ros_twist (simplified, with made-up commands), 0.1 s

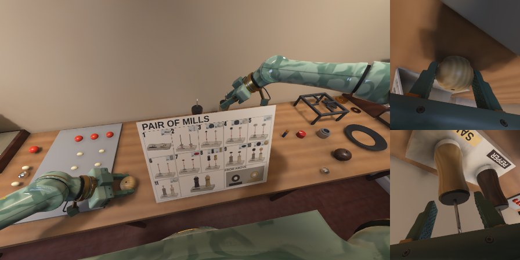R 574 -225 161, 35 49 -80, -82 57 0, 60. L 329 208 22, 24 -56 -79, 92 38 1, 54. Base. Head -9 51. Camera 123 -13 545, 62 -10 -77, -16 -99 0

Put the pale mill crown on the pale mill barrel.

right_twist: {linear: {x: -0.023, y: -0.029, z: 0.011}, angular: {x: 0.00, y: 0.00, z: 0.00}}
right_gripper: {position: 0.060}
left_twist: {linear: {x: 0.002, y: 0.001, z: 0.038}, angular: {x: 0.00, y: 0.00, z: 0.00}}
left_gripper: {position: 0.048}
cmd_vel: {linear: {x: 0.000, y: 0.000}, angular: {z: 0.00}}
head: {pan: 0.00, tilt: 0.00}
